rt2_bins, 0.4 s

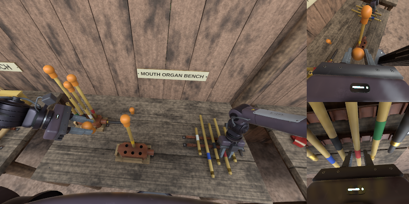R 379 -377 24, -37 0 -93, -1 -100 0, 33. L 343 269 320, 24 -68 -69, -94 -34 1, 36. Base. Camera 132 6 733, 65 5 -76, 8 -100 0

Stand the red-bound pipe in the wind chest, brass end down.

0 128 128 128 128 128 128 255 128 128 128 128 128 128 255 128 128 128
